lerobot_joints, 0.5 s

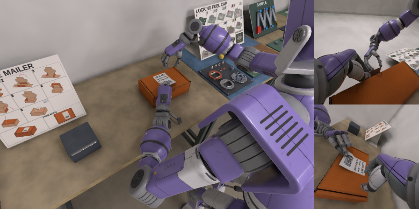R joints 84 20 -40 70 73 -81 -42, 600 -62 950, 0 2 -100, 29 96 2, 34, tips 15 22 124, 21 71 126, 4 71 125, -12 72 121. L joints 43 40 -56 100 57 31 -20, 514 30 918, 74 -59 -33, -27 20 -94, 0, tips 15 -41 124, 16 -52 126, 6 -45 63, -10 -43 56. Torso joints 439. Base. Camera 37 446 1520, 51 -39 -77, -57 -82 3
{"right_j1.pos": 83.7, "right_j2.pos": 20.4, "right_j3.pos": -40.4, "right_j4.pos": 69.7, "right_j5.pos": 73.5, "right_j6.pos": -81.4, "right_j7.pos": -42.2, "right_grip.pos": 35, "right_thumb_x.pos": 14.6, "right_thumb_y.pos": 22.1, "right_thumb_z.pos": 124.3, "right_index_x.pos": 21.0, "right_index_y.pos": 71.3, "right_index_z.pos": 125.6, "right_middle_x.pos": 3.8, "right_middle_y.pos": 70.9, "right_middle_z.pos": 125.2, "right_ring_x.pos": -12.2, "right_ring_y.pos": 72.1, "right_ring_z.pos": 121.4, "left_j1.pos": 42.8, "left_j2.pos": 39.9, "left_j3.pos": -55.7, "left_j4.pos": 100.1, "left_j5.pos": 57.3, "left_j6.pos": 30.8, "left_j7.pos": -20.1, "left_grip.pos": 0, "left_thumb_x.pos": 15.1, "left_thumb_y.pos": -41.3, "left_thumb_z.pos": 124.2, "left_index_x.pos": 16.5, "left_index_y.pos": -52.1, "left_index_z.pos": 125.7, "left_middle_x.pos": 6.2, "left_middle_y.pos": -44.8, "left_middle_z.pos": 63.4, "left_ring_x.pos": -10.4, "left_ring_y.pos": -43.3, "left_ring_z.pos": 56.5, "t1.pos": 438.7, "forward.pos": 0.0, "left.pos": 0.0, "turn_left.pos": 0.0}

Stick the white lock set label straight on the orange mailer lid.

{"right_j1.pos": 82.3, "right_j2.pos": 14.0, "right_j3.pos": -45.5, "right_j4.pos": 67.6, "right_j5.pos": 69.5, "right_j6.pos": -74.8, "right_j7.pos": -38.7, "right_grip.pos": 35, "right_thumb_x.pos": 14.4, "right_thumb_y.pos": 22.1, "right_thumb_z.pos": 124.2, "right_index_x.pos": 21.7, "right_index_y.pos": 71.4, "right_index_z.pos": 125.6, "right_middle_x.pos": 3.8, "right_middle_y.pos": 71.7, "right_middle_z.pos": 125.2, "right_ring_x.pos": -12.2, "right_ring_y.pos": 72.1, "right_ring_z.pos": 121.4, "left_j1.pos": 42.8, "left_j2.pos": 39.8, "left_j3.pos": -55.7, "left_j4.pos": 100.1, "left_j5.pos": 57.3, "left_j6.pos": 30.9, "left_j7.pos": -20.2, "left_grip.pos": 0, "left_thumb_x.pos": 16.9, "left_thumb_y.pos": -47.9, "left_thumb_z.pos": 122.2, "left_index_x.pos": 17.7, "left_index_y.pos": -44.5, "left_index_z.pos": 122.9, "left_middle_x.pos": 6.2, "left_middle_y.pos": -44.8, "left_middle_z.pos": 63.3, "left_ring_x.pos": -10.4, "left_ring_y.pos": -43.3, "left_ring_z.pos": 56.5, "t1.pos": 438.2, "forward.pos": 0.0, "left.pos": 0.0, "turn_left.pos": 0.0}
